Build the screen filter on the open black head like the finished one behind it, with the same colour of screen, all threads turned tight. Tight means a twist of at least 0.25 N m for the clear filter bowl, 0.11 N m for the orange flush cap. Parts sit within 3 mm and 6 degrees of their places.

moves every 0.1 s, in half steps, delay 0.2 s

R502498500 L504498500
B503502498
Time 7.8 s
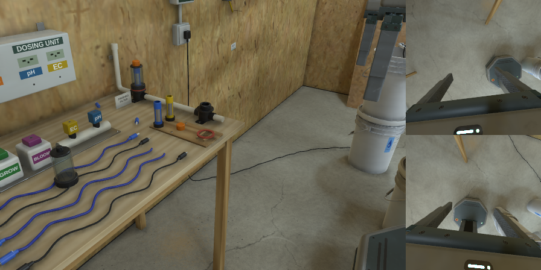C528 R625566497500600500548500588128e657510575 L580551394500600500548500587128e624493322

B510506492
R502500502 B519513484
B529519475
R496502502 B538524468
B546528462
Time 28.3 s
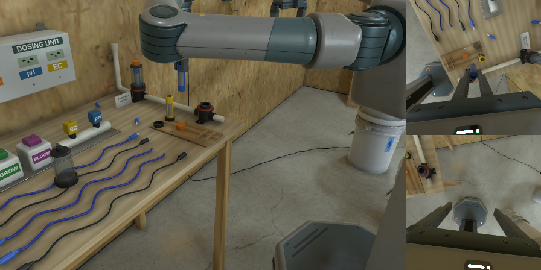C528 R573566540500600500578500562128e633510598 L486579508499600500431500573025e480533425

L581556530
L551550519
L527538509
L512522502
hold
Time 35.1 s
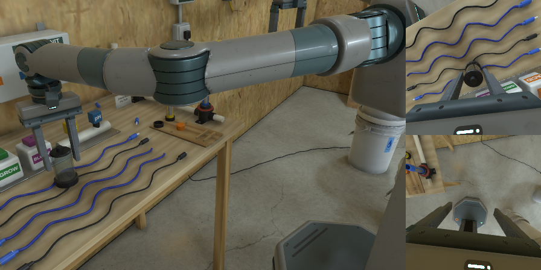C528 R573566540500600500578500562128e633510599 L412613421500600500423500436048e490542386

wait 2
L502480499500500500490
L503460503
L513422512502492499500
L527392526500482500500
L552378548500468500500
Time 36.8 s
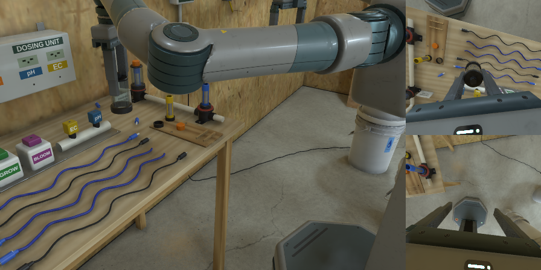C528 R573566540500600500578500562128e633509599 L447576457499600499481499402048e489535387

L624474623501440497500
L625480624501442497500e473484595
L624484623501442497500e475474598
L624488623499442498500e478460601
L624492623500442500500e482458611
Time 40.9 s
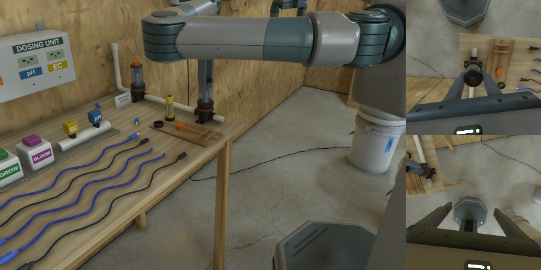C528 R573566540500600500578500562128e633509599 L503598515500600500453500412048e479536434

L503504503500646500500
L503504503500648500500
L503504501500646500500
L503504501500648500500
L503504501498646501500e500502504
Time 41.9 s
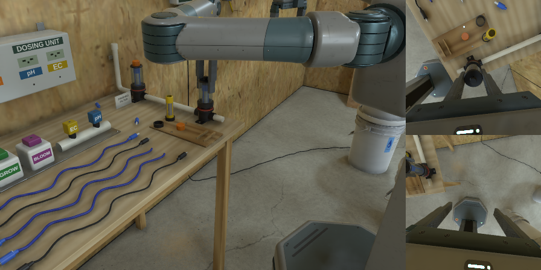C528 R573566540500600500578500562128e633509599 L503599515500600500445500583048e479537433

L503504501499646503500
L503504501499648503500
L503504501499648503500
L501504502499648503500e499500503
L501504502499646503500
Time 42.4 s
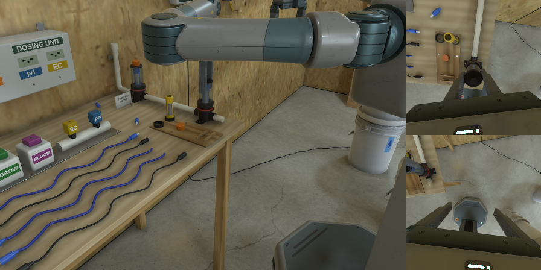C528 R573566540500600500578500562128e633509599 L504599515500600500543500590048e479537433

L501504502501646502500
L501504502501640502500
L501504502501602502500
hold
L501502502501522502500
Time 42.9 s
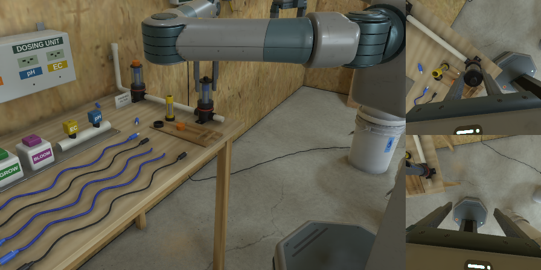C528 R573566540500600500578500562128e633509599 L503599514500600500599500511048e479538433

hold
hold
hold
L502498499500500500500
hold
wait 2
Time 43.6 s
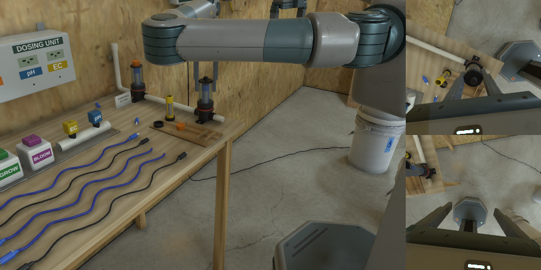C528 R573566540500600500578500562128e633509599 L503599514500600500600500494048e479538433

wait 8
L503500501501496502511
L503502501501484502500
L501502502501446502500
L503502501501404502500
L504498500501374502500
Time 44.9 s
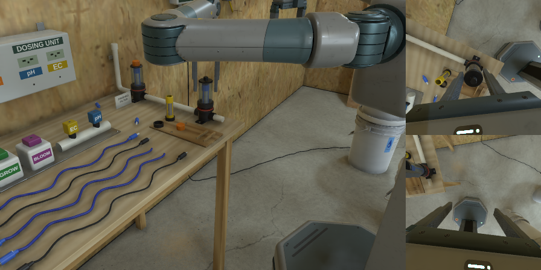C528 R573566540500600500578500562128e633509598 L503599515500600500600500497059e479538433

L504498500500360500500e500498504
L504496500502356499500
L503498501502354499500
L502498499502354499500
L502498499500356500500
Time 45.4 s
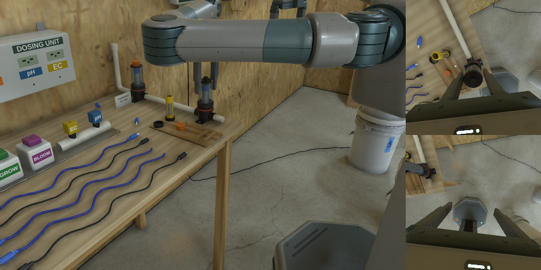C528 R573566540500600500578500562128e633509598 L503600515499600500571500571059e479538434

L502496499500356500500e500500506
L504496500500356500500
L504498500500354500500
L504498500502354499500e500498500
L502498499503354501500
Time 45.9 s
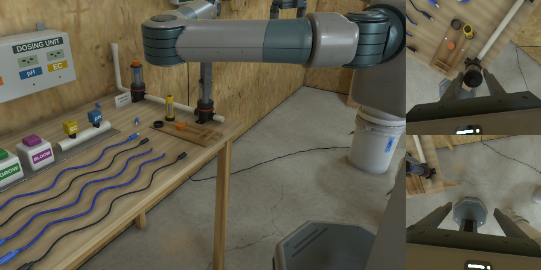C528 R573566540500600500578500562128e633509599 L503599515500600500476500597059e479538434

L502498499501354502500
L502498499500356500500
L503498501500356500500e499500503
L502498499502356499500
L502498499501354502500
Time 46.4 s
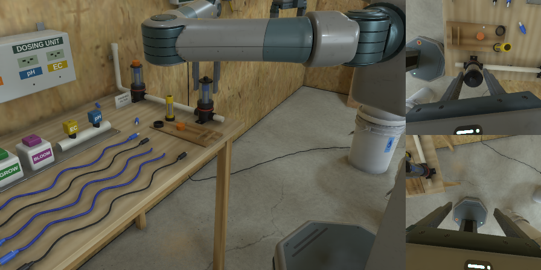C528 R573566540500600500578500562128e633509599 L503599515499600500404499528059e479538434

L502496499501354502500
L502496499500354500500e500496506
L502496499502354499500
L502496499502354499500
L504498499501356502500
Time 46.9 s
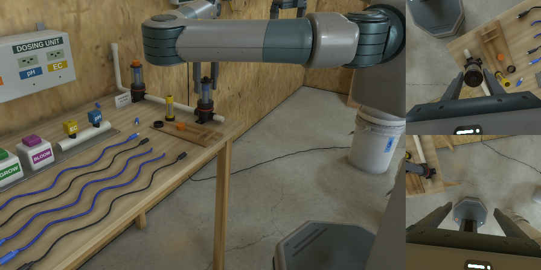C528 R573566540500600500578500562128e633509598 L503600515499600500426499432059e479538434

L504498499500362500500
L504498499500396500500e500496506
L502498499500438500483
L502496499500478500500
L503498501500510500500
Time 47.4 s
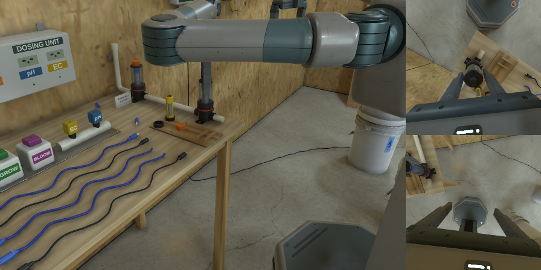C528 R573566540500600500578500562128e633509599 L503599515500600500515500401059e479538433

L503498501500556500500
L503498501500598500492
L503498501500630500500
L503498501500642500500
L503498501500646500500e500496506
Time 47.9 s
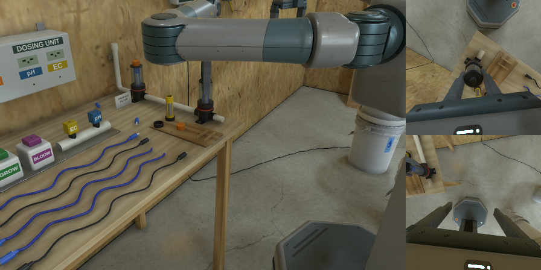C528 R573566540500600500578500562128e633509598 L503599515500600500501500400048e479538433

L503498501498646501500
L503498501498646501500
L503498501498646501500
L503498501498648501500
L503498501499648503500
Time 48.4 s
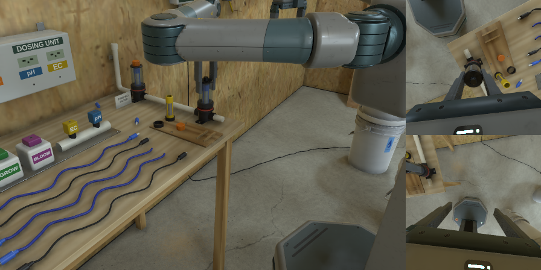C528 R573566540500600500578500562128e633509599 L503600515500600500415500447048e479538433

L503498501499648503500e500498504
L503498501499648503500
L503498501499648503500
L503498501499646503500
L503498501499646503500
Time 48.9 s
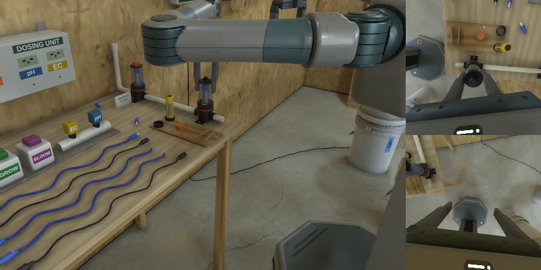C528 R573566540500600500578500562128e633509599 L503600515500600500412500547048e479538433

L503498501501646502500e500496506
L502498499501648502500
L502498499501648502500
L502498499501648502500
L502498499501648502500
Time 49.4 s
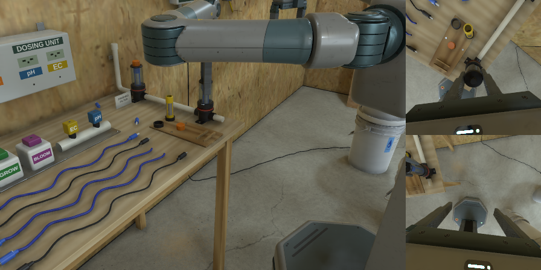C528 R573566540500600500578500562128e633509599 L503600515500600500496500600048e479538433

L503498501501646502500e500498506
L503498501501646502500
L503498501501646502500
L503498501501640502500
L502498499501602502500
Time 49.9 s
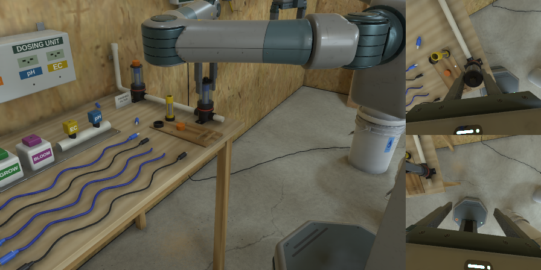C528 R573566540500600500578500562128e633510598 L503600515500600500584500554048e479538433

hold
hold
L502498499501506502500
hold
hold
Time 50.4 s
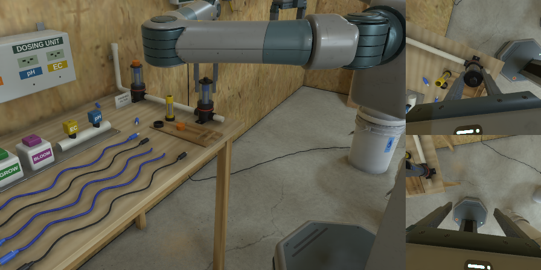C528 R573566540500600500578500562128e633510598 L503600515500600500600500492048e479539433

hold
L503498501501496502511
L503498501501484502500
L503498501501446502500e500494506
L504496499500404500500
L504496499500372500500
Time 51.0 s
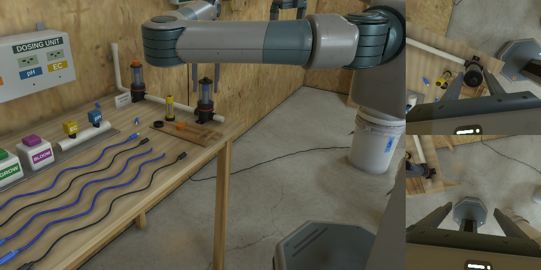C528 R573566540500600500578500562128e633510598 L503600515500600500600500493059e479539433

L504498499502360499500
L503498501502356499500
L503498501502354499500e500498500
L503498501500354500500
L502498499500352500500
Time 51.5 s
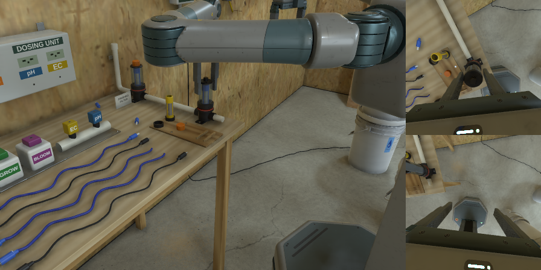C528 R573566540500600500578500562128e633509598 L503600515500600500573500568059e479539433

L504498499500354500500
L503498501500354500500
L503498501500354500500e499498503
L503498501501354502500
L504498499501354502500
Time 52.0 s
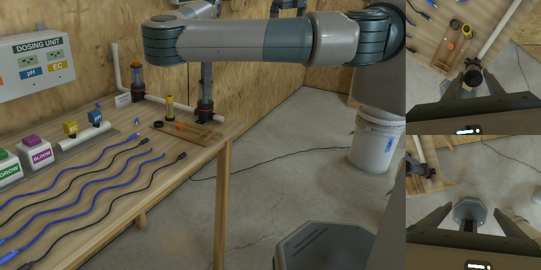C528 R573566540500600500578500562128e633509599 L503600515500600500478500598059e479539433

L504496500503354501500
L502496499502354499500
L502498499502354499500e500500500
L502498499500354500500
L502498499500354500500
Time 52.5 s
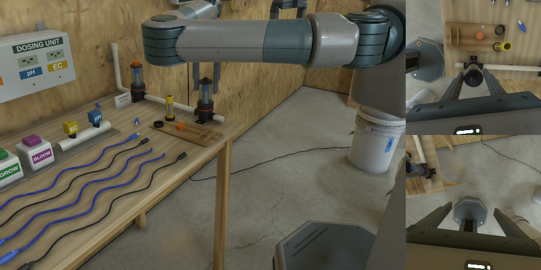C528 R573566540500600500578500562128e633509598 L504600515499600500405499531059e479539434

L503498501500352500500
L502496499501352502500e500496504
L502498499501354502500
L502498499501354502500
L502496499502354499500
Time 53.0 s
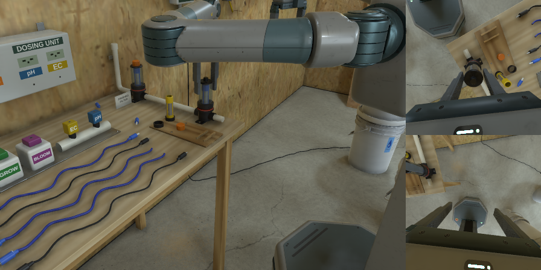C528 R573566540500600500578500562128e633509599 L503600515500600500426500433059e479538434

L502498499502360499500
L504498499500396500500
L504498499500438500483e500494506
L504498500500478500500
L503496501500510500500
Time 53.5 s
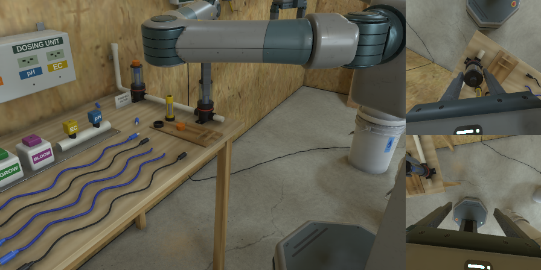C528 R573566540500600500578500562128e633509598 L503600515500600500515500401059e479539433

L502498499500556500500
L502498499500598500500
L502498499500628500500
L503498501500642500500
L503498501501646502500e500498506
